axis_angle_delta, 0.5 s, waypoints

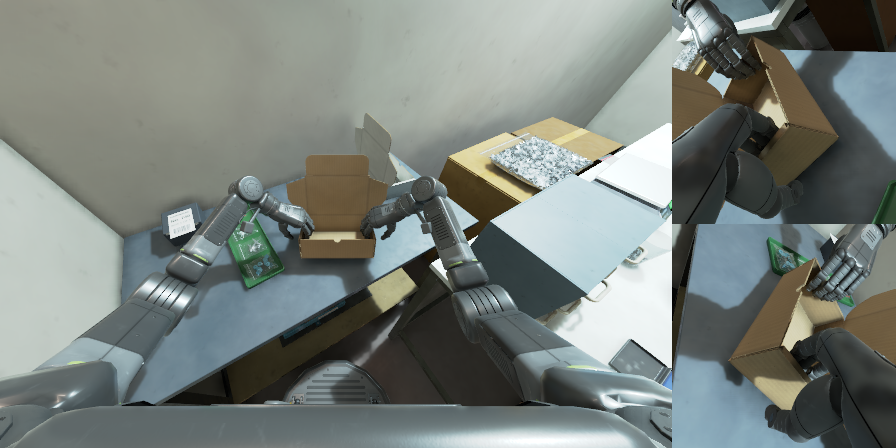R 506 -132 77, 4 4 -100, 0 100 4, 33, tips 14 25 124, 21 72 126, 4 72 126, -13 72 122, -27 73 109. L 505 124 79, 4 -4 -100, 1 100 -4, 32, tips 14 -25 124, 21 -72 126, 4 -72 126, -12 -72 122, -28 -72 109. Base. Head 0 50. Camera 69 0 664, 64 0 -77, 0 -100 0

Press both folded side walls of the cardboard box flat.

right position: -0.3 -1.2 4.0; rotation: 0.09 0.00 -1.00 7.6; gripper: 1.8; thumb: 0.1 -0.1 0.0; index: -0.1 -0.6 -0.2; middle: 0.0 -0.6 -0.2; ring: 0.0 -0.5 -0.1; little: 0.0 -0.2 0.0
left position: -0.6 1.5 3.4; rotation: 0.07 0.08 0.99 8.2; gripper: 3.3; thumb: 0.0 0.4 0.0; index: 0.0 0.2 -0.2; middle: 0.0 0.2 -0.1; ring: 0.0 0.1 -0.1; little: 0.1 -0.4 0.0
base: 0.0 0.0 0.0
